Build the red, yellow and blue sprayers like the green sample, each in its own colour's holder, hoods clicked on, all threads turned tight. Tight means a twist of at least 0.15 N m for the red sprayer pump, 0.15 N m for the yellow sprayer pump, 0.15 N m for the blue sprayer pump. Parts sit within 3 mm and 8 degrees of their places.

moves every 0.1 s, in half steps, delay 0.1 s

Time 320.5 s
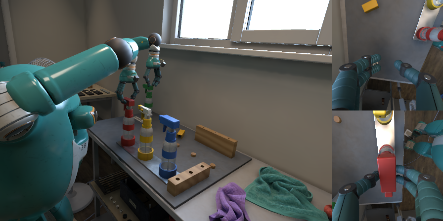C518 R458564482499600499424498435024t500479645i512520646m488521646e462507408 L483550526500600500433500426026t500522645i512479646m488479646e413514540

R502500500
hold
L500498502
hold
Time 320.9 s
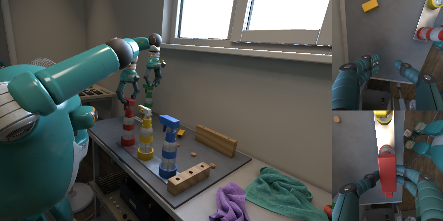C518 R458563482498600498424497435024t500479644i512521646m488521646e462507408 L484550526500600500433500426026t500522645i512479646m488479646e413514540

hold
R500502500
Rt500530485i500475490m500476490 L502502500t500503500i500497500m500497500
Rt500513495i500489497m500489497 L510510497500490500500t500508500i500492500m500492500
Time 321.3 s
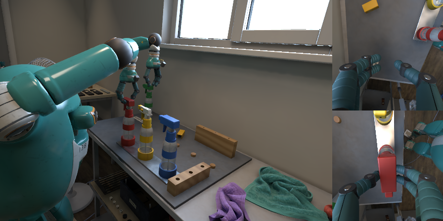C518 R458563482498600498424498435024t500479644i512521646m488521646e462507408 L484550526500600500433500426026t500522645i512479646m488479646e413514540

Rt500499500i500501500m500501500 L520520495500476500500
R500502498t500498500i500502500m500502500 L537540491500456500500
Rt500498500i500503500m500503500 L556562485500434500500
Rt500497500i500504500m500504500 L566572481502422500500t500501500
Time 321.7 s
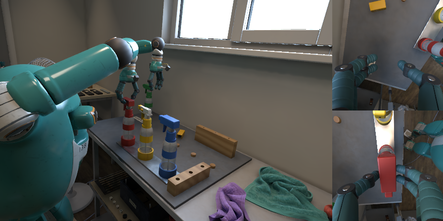C518 R458563481499600498424498435029t500477645i512523647m488523646e462506408 L490557525500600500454500411041t500529645i512472646m488472647e417515539

R502498500t500494500i500505500m500505500 L570576481502416500500
R500488500 L572578481502414500500e563518474
R500480500 L572578483502414498500e563524472
R500470500t500498501 L572574481502414498500e562530468
